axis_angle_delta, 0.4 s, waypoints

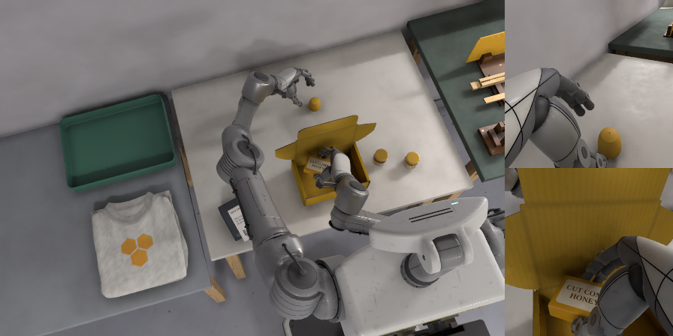R 494 30 107, 36 39 -85, 82 -57 9, 52, tips 13 15 134, 26 83 135, 7 83 136, -11 46 60. L 768 -7 93, -26 -43 -86, -76 64 -9, 65, tips 12 -10 134, 25 -91 136, 7 -92 135, -11 -43 71. Base. Camera -37 299 1561, 37 -4 -93, -26 -96 -6

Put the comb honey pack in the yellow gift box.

right position: 0.1 -0.2 -6.0; rotation: -0.19 0.14 -0.97 0.4; gripper: 3.7; thumb: 0.0 1.3 -0.2; index: 0.0 -0.5 -0.1; middle: 0.0 -0.7 -0.1; ring: 0.0 -0.1 0.0
left position: 0.0 0.0 0.0; rotation: 0.99 -0.07 -0.10 0.1; gripper: 6.5; thumb: 0.0 0.0 0.0; index: 0.0 0.0 0.0; middle: 0.1 0.0 0.0; ring: 0.0 0.0 0.0
base: 0.0 0.0 0.0
